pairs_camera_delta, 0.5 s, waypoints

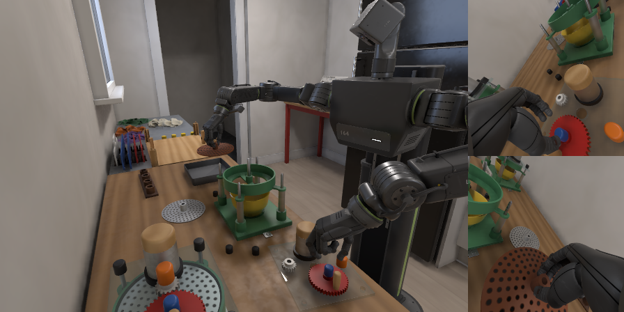R -76 -49 1040, 4 94 34, -72 27 -64, 13, tips 13 26 104, 21 51 105, 5 53 105, -8 35 48, -18 34 44. L 202 206 551, 4 94 34, 96 6 -28, 30, tips 12 -18 104, 20 -61 105, 5 -61 105, -8 -34 55, -18 -33 50. Base. Camera 480, -5 -94 -34

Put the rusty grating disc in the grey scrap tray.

R: position x=-44 y=+34 z=+116 rotation rx=+0.4 ry=+0.0 rz=+0.2 grip=-13 thumb thumb_x=+2 thumb_y=+18 thumb_z=-6 index index_x=-2 index_y=-9 index_z=-3 middle middle_x=-1 middle_y=-9 middle_z=-4 ring ring_x=+0 ring_y=+0 ring_z=+1 little little_x=+0 little_y=+0 little_z=+0 | L: position x=+0 y=+0 z=+0 rotation rx=+0.1 ry=+0.0 rz=+0.0 grip=+1 thumb thumb_x=+0 thumb_y=+1 thumb_z=+0 index index_x=+0 index_y=+0 index_z=+0 middle middle_x=+0 middle_y=+0 middle_z=+0 ring ring_x=+0 ring_y=+0 ring_z=-1 little little_x=+0 little_y=+0 little_z=+0 | base forward=+0 left=+0 turn_left=+0.0
